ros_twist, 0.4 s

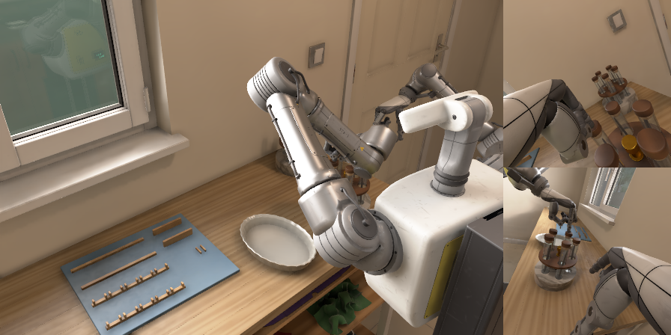R 557 -367 1026, -24 28 -93, 35 92 19, 73, tips 9 -10 133, 16 112 134, 7 47 80, -11 43 71. L 503 -98 1045, 36 -6 -93, -93 -13 -35, 0, tips 22 -48 87, 18 -54 135, 6 -47 80, -11 -43 71. Base. Camera -424 741 1799, 73 -42 -54, -51 -86 -1

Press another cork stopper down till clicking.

right_twist: {linear: {x: 0.001, y: -0.001, z: -0.001}, angular: {x: 0.00, y: 0.00, z: 0.00}}
right_gripper: {position: 0.073}
right_thumb: {thumb_x: 0.000, thumb_y: 0.000, thumb_z: 0.000}
right_index: {index_x: 0.000, index_y: 0.000, index_z: 0.000}
right_middle: {middle_x: 0.000, middle_y: 0.000, middle_z: 0.000}
right_ring: {ring_x: 0.000, ring_y: 0.000, ring_z: 0.000}
left_twist: {linear: {x: 0.000, y: 0.000, z: 0.027}, angular: {x: 0.00, y: 0.00, z: 0.00}}
left_gripper: {position: 0.000}
left_thumb: {thumb_x: 0.000, thumb_y: 0.000, thumb_z: 0.000}
left_index: {index_x: 0.001, index_y: 0.006, index_z: -0.003}
left_middle: {middle_x: 0.000, middle_y: 0.000, middle_z: 0.000}
left_ring: {ring_x: 0.000, ring_y: 0.000, ring_z: 0.000}
cmd_vel: {linear: {x: 0.000, y: 0.000}, angular: {z: 0.000}}
